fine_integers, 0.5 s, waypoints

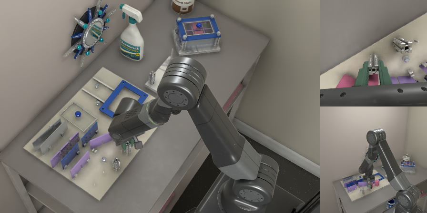R 506 47 74, 0 0 -100, 42 91 0, 19. Base. Camera 78 642 1445, 26 -49 -83, -82 -57 8
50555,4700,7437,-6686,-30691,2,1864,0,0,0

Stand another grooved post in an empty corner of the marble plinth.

50617,1677,17005,-6243,-30805,-10,0,2,3,0
